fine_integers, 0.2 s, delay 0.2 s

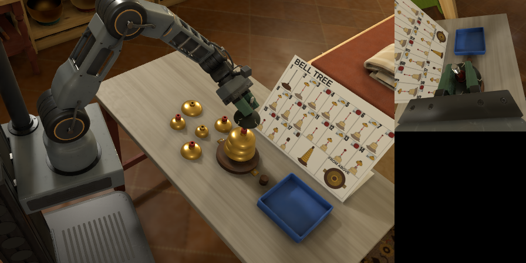R 576 -109 979, 37 -78 -51, -90 -43 0, 21. Base. Camera 54 -736 1734, 33 58 -74, 91 -41 8
57648,-10946,97864,19816,-12498,11311,2105,0,0,0

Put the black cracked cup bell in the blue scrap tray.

57629,-10956,105523,19785,-12499,11333,1200,1,0,2
